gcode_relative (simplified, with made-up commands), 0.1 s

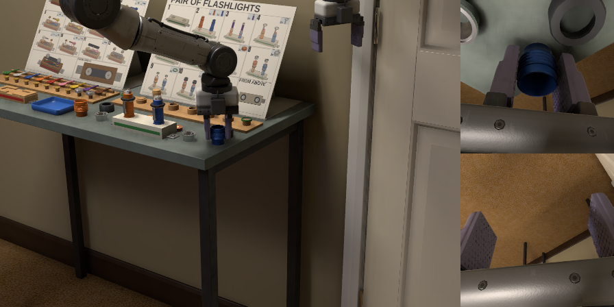R 103 -250 207, 0 -3 -100, 4 -100 3, 94. L 81 58 27, 0 0 -100, -25 -97 0, 35. Base. Camera -1505 541 609, 89 -29 -36, -31 -95 -1

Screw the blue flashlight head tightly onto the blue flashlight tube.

T2 G91 G1 X0.0 Y0.0 Z0.0 A0.0 B0.0 C0.0 S24.8
